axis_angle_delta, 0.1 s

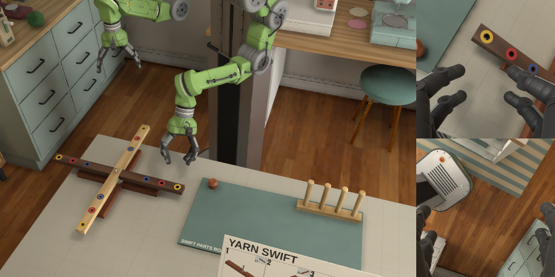R 335 -188 1065, 4 4 -100, 84 -54 2, 126, tips 18 -74 147, 18 74 147, -18 74 147, -18 -74 147. L 419 248 958, 43 22 -88, 82 -50 27, 49, tips 19 33 146, 18 -33 146, -18 -32 146, -18 32 146. Base. Camera 968 1012 1991, -47 -52 -71, -74 68 -1

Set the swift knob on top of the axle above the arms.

right position: 0.0 0.0 0.0
left position: -3.1 4.2 -0.4; rotation: 0.56 0.24 0.79 14.6; gripper: 4.9; thumb: 0.0 0.0 0.0; index: 0.0 0.0 0.0; middle: 0.0 0.0 0.0; ring: 0.0 0.0 0.0
base: 0.0 0.0 0.0
